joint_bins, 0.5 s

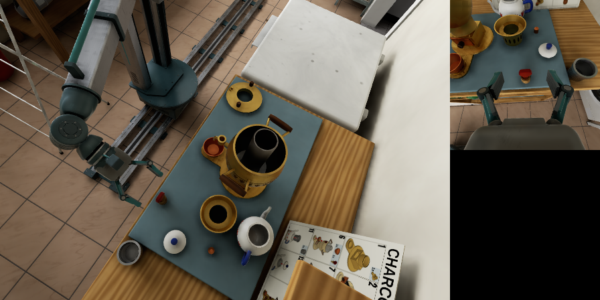R joints 68 85 184 186 56 -67 99, 557 -769 99, 84 -2 -54, -3 -100 0, 81. Torso joints 658. Camera 746 -832 718, -10 39 -91, 88 47 11

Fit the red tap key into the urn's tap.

124 121 132 132 130 135 123 144 128
